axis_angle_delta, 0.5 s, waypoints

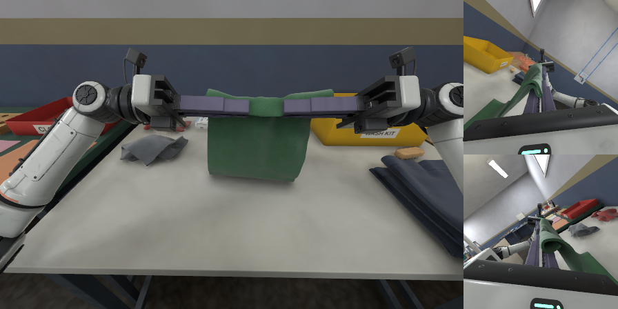R 460 -102 254, 3 100 -3, 76 -4 -65, 8. L 462 -19 253, -3 -100 -3, -76 0 66, 7. Base. Head 0 36. Camera 158 0 369, 81 0 -58, 0 -100 0

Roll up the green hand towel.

right position: 0.2 0.0 0.2; rotation: -0.01 -1.00 0.01 19.6; gripper: 0.8
left position: 0.2 0.0 0.4; rotation: -0.03 -1.00 -0.01 19.9; gripper: 0.6
base: 0.0 0.0 0.0
head: 0.0 -0.8
